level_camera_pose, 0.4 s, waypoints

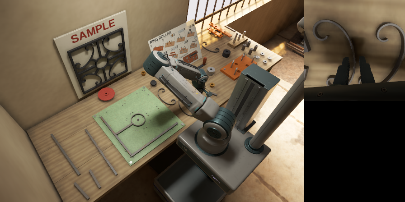R 277 1101 859, 0 100 0, -70 0 -71, 18. Base. Camera 1134, 0 79 61, 100 0 0
R569775465500600500430500429018 B500500500

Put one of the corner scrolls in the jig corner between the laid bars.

R569780465500600500430500429018
